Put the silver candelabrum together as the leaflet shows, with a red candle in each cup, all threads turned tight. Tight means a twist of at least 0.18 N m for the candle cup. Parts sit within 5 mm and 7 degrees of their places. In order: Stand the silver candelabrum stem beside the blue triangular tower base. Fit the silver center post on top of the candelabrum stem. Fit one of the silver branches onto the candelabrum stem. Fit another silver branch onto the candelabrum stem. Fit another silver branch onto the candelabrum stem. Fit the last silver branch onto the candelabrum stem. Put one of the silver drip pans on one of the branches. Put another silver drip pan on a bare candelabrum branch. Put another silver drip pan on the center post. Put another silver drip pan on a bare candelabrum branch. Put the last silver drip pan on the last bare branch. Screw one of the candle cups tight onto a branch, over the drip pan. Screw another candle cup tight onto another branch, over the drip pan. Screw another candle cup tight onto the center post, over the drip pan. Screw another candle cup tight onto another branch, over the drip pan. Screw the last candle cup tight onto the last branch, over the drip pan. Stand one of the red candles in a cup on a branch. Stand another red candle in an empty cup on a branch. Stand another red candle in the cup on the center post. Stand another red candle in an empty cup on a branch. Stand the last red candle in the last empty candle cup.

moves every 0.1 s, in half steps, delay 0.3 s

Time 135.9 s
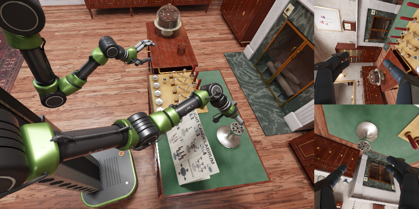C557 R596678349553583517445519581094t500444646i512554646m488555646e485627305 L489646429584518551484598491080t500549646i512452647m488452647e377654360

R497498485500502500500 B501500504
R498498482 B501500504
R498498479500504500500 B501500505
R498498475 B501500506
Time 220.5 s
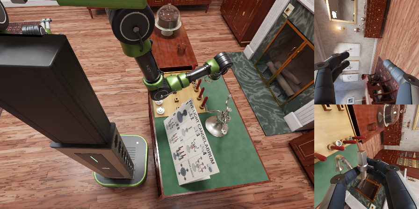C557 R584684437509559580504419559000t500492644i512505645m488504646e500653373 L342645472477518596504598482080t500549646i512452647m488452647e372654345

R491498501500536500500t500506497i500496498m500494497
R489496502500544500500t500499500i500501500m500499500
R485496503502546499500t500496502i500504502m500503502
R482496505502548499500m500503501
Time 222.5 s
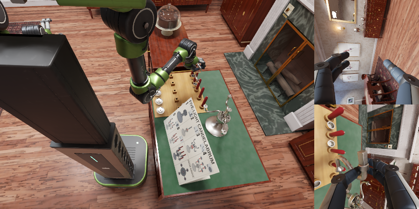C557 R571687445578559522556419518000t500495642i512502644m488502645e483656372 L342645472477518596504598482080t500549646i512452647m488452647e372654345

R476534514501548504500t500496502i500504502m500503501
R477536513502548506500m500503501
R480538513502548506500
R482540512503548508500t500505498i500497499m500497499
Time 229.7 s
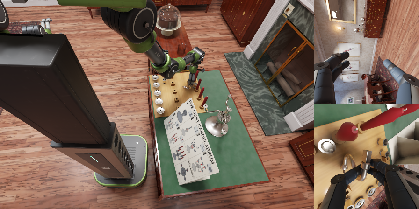C557 R561731443491586450485449415000t500494643i512503645m488502645e506647395 L342645472477518596504598482080t500549646i512452647m488452647e372654345

R489522455524516493500t500510496
R488526460526516492500i500493496
R488530467526516492500t500510495i500492496m500491496
R487534473525516491500t500510495
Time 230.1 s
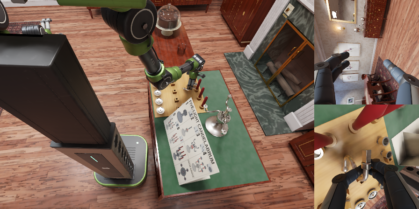C557 R560734435490592463477461411000t500496642i512502645m488501645e499652384 L342645472477518596504598482080t500549646i512452647m488452647e372654345

R486536476525516491500
R486538478525516491500t500508496i500494497m500492496
R487540480522514490500t500504499i500497499m500495498
R487540484521512491500
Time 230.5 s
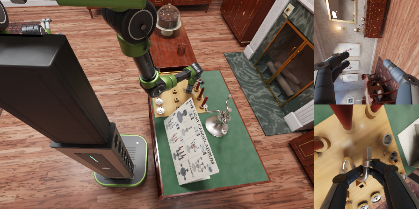C557 R558739430492597477467476409000t500497643i512502645m488501645e491655376 L342645472477518596504598482080t500549646i512452647m488452647e372654345

R489538488518508491500
R491534489516504492500
R496530493514502493500i500495498
R497526492513502494500
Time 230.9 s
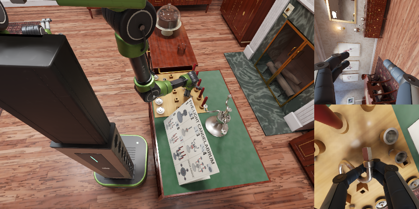C557 R556746428495599490459489410000t500496644i512503645m488502646e486656371 L342645472477518596504598482080t500549646i512452647m488452647e372654345

R498520494509500496500t500503498i500498499m500497498
R498510497505500497500t500495500i500506500m500506500
Rt500486502i500513501m500514501
Rt500485502i500515501m500516501
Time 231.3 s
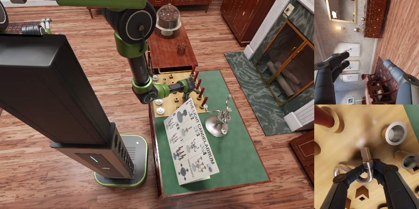C557 R556751427499600498457498410000t500496644i512503645m488502646e484656370 L342645472477518596504598482080t500549646i512452647m488452647e372654345

Rt500486502i500512501
Rt500493500i500508500
Rt500498500i500505500
Ri500502500
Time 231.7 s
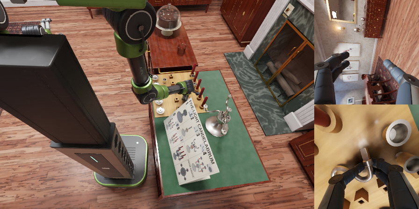C557 R556752427500600500457500410016t500483645i512516646m488515646e484656369 L342645472477518596504598482080t500549646i512452647m488452647e372654345

Rt500501500i500499500m500498500
Rt500506498i500494498m500494498
Rt500511496i500490497m500490497
Rt500511496i500491498m500490497
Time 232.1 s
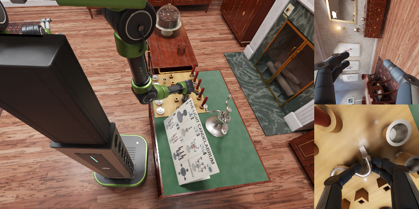C557 R556752427500600500457500410025t500479645i512522646m488519647e484656369 L342645472477518596504598482080t500549646i512452647m488452647e372654345

Rt500495502i500502502m500504501
Rm500508502
R502498499t500491503i500505502m500508502
R506498501t500497501m500503500
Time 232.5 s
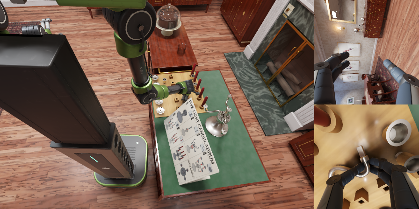C557 R556752427500600500457500410009t500488642i512514644m488513645e484656369 L342645472477518596504598482080t500549646i512452647m488452647e372654345

R511498505i500501500
R517498511m500499500
R519498514
R518498512
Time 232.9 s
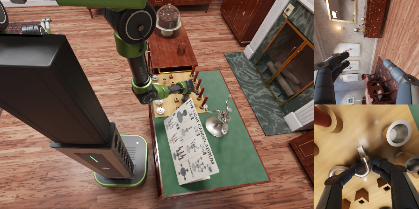C557 R556752427500600500457500410024t500479646i512519647m488520647e485656370 L342645472477518596504598482080t500549646i512452647m488452647e372654345

R514498510t500495500i500505500m500505500
R509498506
Rm500505500
Rm500502500
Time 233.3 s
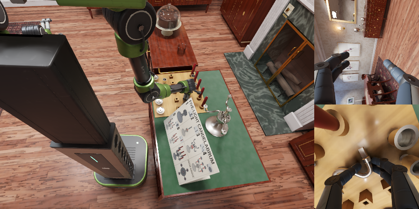C557 R559752429500600500457500410024t500479646i512520647m488521647e488655372 L342645472477518596504598482080t500549646i512452647m488452647e372654345

Rm500500499
Rm500499500
hold
hold
R498476497504500495500
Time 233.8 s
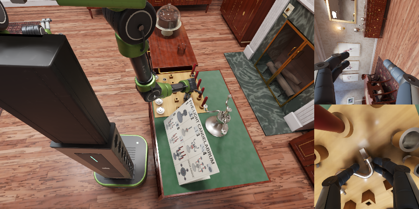C557 R560752430500600500457500410033t500474646i512524647m488525647e489655373 L342645472477518596504598482080t500549646i512452647m488452647e372654345

R495450496508500490500
R490416492512500482500
R487392492516500477500t500501500i500499500m500499500
R487374492518500473500t500506499i500495499m500495499
R490364492520500472500t500503500i500497500m500497500
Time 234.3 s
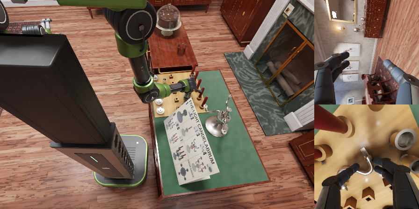C557 R560746430505600503457505410033t500474646i512524647m488525647e483656369 L342645472477518596504598482080t500549646i512452647m488452647e372654345

R493364493517494472500t500507498i500494498m500493498
R495374496514486471500t500499500i500501500m500499500
R496410498504466471500i500501500m500501500
R494450499494446470500t500497501
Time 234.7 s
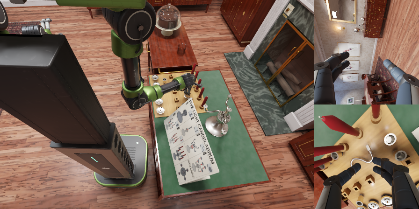C557 R558724429520597514460521411025t500479645i512520646m488521646e470656360 L342645472477518596504598483080t500549646i512452647m488452647e372654345

R496480501486430471500
R496496501481424474500
R497502502479422476500
R496506501477422479500
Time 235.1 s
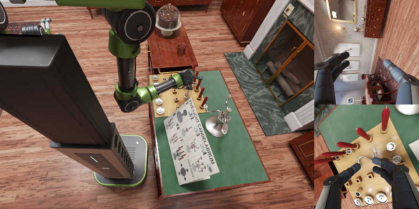C557 R558713429531593519488524404027t500477645i512521646m488521646e465655358 L342645472477518596504598482080t500549646i512452647m488452647e372654345

R496508501477420479500
R496508501475420481500
R496510501475420481500
R496510501475422481500
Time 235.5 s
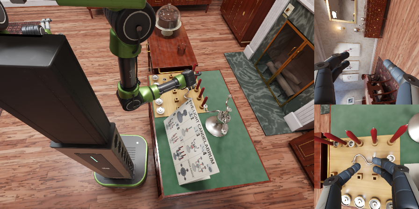C557 R557714429534591522533510406027t500477645i512521646m488521646e468656360 L342645472477518596504598482080t500549646i512452647m488452647e372654345

R496510501474422483500
R496510501474422483500
R496510501474422483500
R496512501473422484500
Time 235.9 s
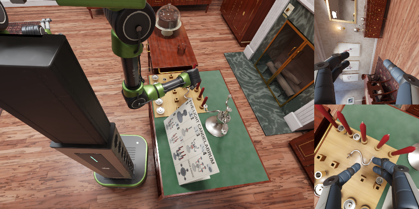C557 R557716430534591525571492430027t500477645i512521646m488521646e474656363 L342645472477518596504598482080t500549646i512452647m488452647e372654345

R496512501473422484500
R496514501473422484500
R496514501474422483500
R494514502474422483500
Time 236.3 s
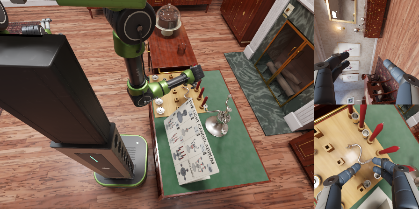C557 R556718430532591526593476471027t500477645i512521646m488521646e480656367 L342645472477518596504598482080t500549646i512452647m488452647e372654345

R494512502474422483500
R494512502473422482500
R496512501473422482500
R493514500473422482500
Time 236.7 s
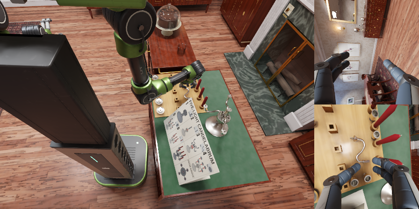C557 R555721431529592526592466518027t500477645i512521646m488521646e485656370 L342645472477518596504598482080t500549646i512452647m488452647e372654345

R494514502473422482500
R496514501473422482500
R496514501472422483500
R496514501470422484500
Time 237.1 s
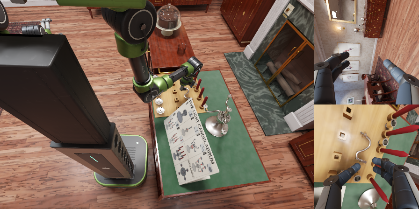C557 R554723431527593525570463561027t500477645i512521646m488521646e486656372 L342645472477518596504598482080t500549646i512452647m488452647e372654345

R494514502468422485500
R494516502468422485500
R494516502470424484500
R494516502470424484500
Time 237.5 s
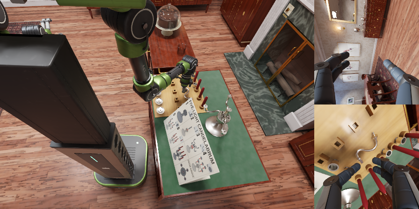C557 R554726431525594522532470590027t500477645i512521646m488521646e486655374 L342645472477518596504598482080t500549646i512452647m488452647e372654345

R494516499472422483500
R494516499472422483500
R494516499472422483500
R496516501472422483500
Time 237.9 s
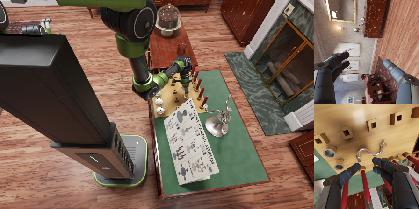C557 R553729432525595517488486598027t500477645i512521646m488521646e484656374 L342646472477518596504598482080t500549646i512452647m488452647e372654345

R494518502473422484500
R495518503473422484500
R496518501474422486500
R494520499474420486500
